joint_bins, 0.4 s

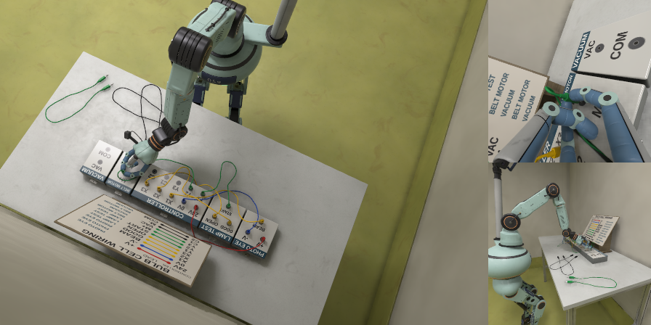R joints 17 41 118 -145 49 -13, 520 -295 84, 58 -66 -48, -40 29 -87, 17, tips 0 28 99, 10 3 141, -12 1 142. Torso joints 269. Base. Camera 904 15 1531, -31 8 -95, -9 99 11

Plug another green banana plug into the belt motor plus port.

127 131 128 127 135 133 4 128 128 128 128 128 128 128 128 128 128 128 128 128
